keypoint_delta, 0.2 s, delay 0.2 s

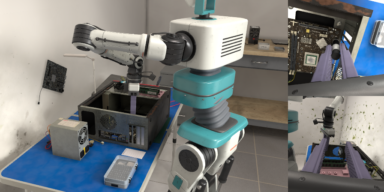R 122 386 1603, -49 -1 -87, -87 0 49, 42. L -46 588 1199, -3 99 -11, 3 -11 -99, 17. Base. Camera 739, 0 38 93, 100 -1 0

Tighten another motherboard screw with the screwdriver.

R500500500 L500497500499502517500498483 B500500500
